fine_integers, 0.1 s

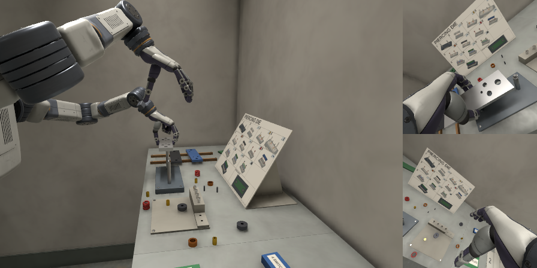R 580 -10 1156, 0 0 -100, 100 0 0, 96, tips 15 -12 123, 21 106 124, 4 106 125, -13 107 122, -28 104 102. L 580 335 941, 2 -2 -100, -100 1 -2, 50, tips 14 -14 125, 24 -79 125, 6 -79 126, -10 -43 56, -22 -42 51. Base. Camera 555 -724 1209, 16 96 -22, 99 -17 0
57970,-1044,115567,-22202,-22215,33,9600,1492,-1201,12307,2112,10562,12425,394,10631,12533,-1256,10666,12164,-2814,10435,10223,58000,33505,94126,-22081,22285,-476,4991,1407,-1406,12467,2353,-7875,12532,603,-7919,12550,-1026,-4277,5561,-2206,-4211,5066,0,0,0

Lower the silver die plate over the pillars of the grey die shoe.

57820,-1127,115689,-22198,-22223,-7,9600,1492,-1200,12307,2112,10562,12425,393,10631,12533,-1256,10666,12164,-2814,10435,10224,58422,29404,94209,-22063,22297,-482,3508,1777,-4911,11560,2205,-6130,12166,559,-6170,12070,-1038,-4302,5528,-2167,-4209,5067,1,-1,0
